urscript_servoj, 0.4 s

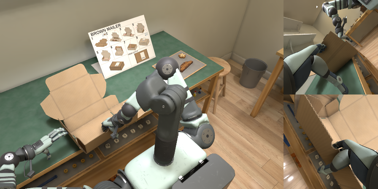R joints 139 3 54 125 43 10 10, 412 11 815, -4 0 -100, 95 30 -4, 71, tips 12 -3 104, 17 81 105, 3 81 104, -10 76 102. L joints 135 59 6 93 -49 -59 -76, 451 250 874, 7 -62 -78, -10 78 -62, 81, tips 13 31 89, 18 -110 90, 3 -109 90, -10 -111 88. Torso joints 564. Base. Camera -223 311 1753, 57 -44 -70, -61 -79 1
servoj([2.4250, 0.0485, 0.9451, 2.1829, 0.7486, 0.1757, 0.1768]) # right
rq_move(30) # right
set_thumb([0.012, -0.003, 0.104]) # right
set_index([0.017, 0.081, 0.105]) # right
set_middle([0.003, 0.081, 0.104]) # right
set_ring([-0.010, 0.076, 0.102]) # right
servoj([2.3488, 1.0210, 0.1003, 1.6204, -0.8500, -1.0211, -1.3268]) # left
rq_move(0) # left
set_thumb([0.013, 0.031, 0.089]) # left
set_index([0.018, -0.110, 0.090]) # left
set_middle([0.003, -0.109, 0.090]) # left
set_ring([-0.010, -0.111, 0.088]) # left
set_torso([0.564])
set_base([0.000, 0.000, 0.0000])

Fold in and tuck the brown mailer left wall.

servoj([2.3972, 0.0436, 0.9324, 2.1597, 0.7378, 0.1372, 0.1528]) # right
rq_move(31) # right
set_index([0.018, 0.081, 0.106]) # right
set_middle([0.003, 0.080, 0.105]) # right
set_ring([-0.010, 0.075, 0.102]) # right
servoj([2.4280, 0.9613, 0.1135, 1.6575, -0.8030, -0.9918, -1.2824]) # left
set_thumb([0.012, 0.017, 0.099]) # left
set_index([0.017, -0.100, 0.096]) # left
set_middle([0.003, -0.105, 0.094]) # left
set_ring([-0.010, -0.105, 0.093]) # left
set_torso([0.563])
set_base([0.000, 0.000, 0.0003])
